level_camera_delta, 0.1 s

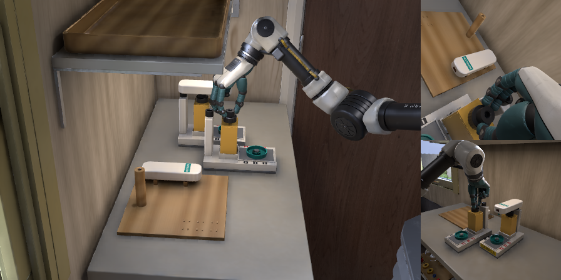R 61 552 1220, 1 100 0, -90 1 -44, 25, tips 15 27 124, 24 67 125, 7 67 125, -10 40 65, -21 39 59. Base. Camera 715, 1 47 88, 100 -2 0

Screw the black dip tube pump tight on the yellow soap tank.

R500500499500487500492t500503500i500496501m500496501r500500500l500500500 B500500500
